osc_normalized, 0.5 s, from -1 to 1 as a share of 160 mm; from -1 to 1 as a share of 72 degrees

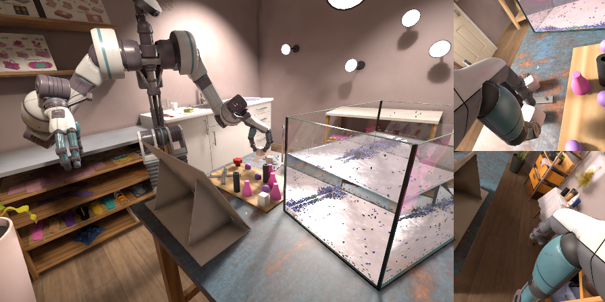R 447 -362 252, 0 0 -100, 100 0 0, 119, tips 21 -14 152, 30 130 154, 6 130 155. L 449 399 110, 0 0 -100, -62 -79 0, 29, tips 21 -30 153, 30 -80 155, 5 -79 155. Camera 1262 -199 470, -84 42 -34, 47 88 -7

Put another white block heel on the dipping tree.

[0.000, -0.001, 0.000, 0.000, 0.000, 0.000, -1.00, 0.000, 0.000, 0.000, 0.000, 0.000, 0.000, 0.000, 0.000, 0.000, -0.404, 0.556, 0.063, -0.002, 0.000, -0.196, 0.77, 0.000, 0.000, 0.000, 0.000, 0.000, 0.000, 0.000, 0.000, 0.000]
